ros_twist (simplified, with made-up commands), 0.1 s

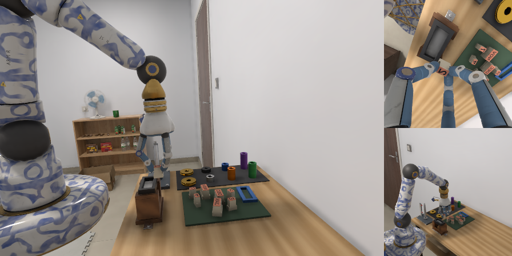R 406 -45 146, 1 -1 -100, 100 -5 2, 13, tips 0 -26 147, 7 5 146, -7 5 146. Base. Camera 413 -584 340, 15 97 -18, 99 -16 -6

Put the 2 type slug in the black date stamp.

twist: {linear: {x: -0.071, y: 0.004, z: -0.008}, angular: {x: 0.00, y: 0.00, z: 0.00}}
gripper: {position: 0.000}
thumb: {thumb_x: 0.000, thumb_y: 0.000, thumb_z: 0.000}
index: {index_x: 0.000, index_y: 0.000, index_z: 0.000}
middle: {middle_x: 0.000, middle_y: 0.000, middle_z: 0.000}
cmd_vel: {linear: {x: 0.000, y: 0.000}, angular: {z: 0.00}}
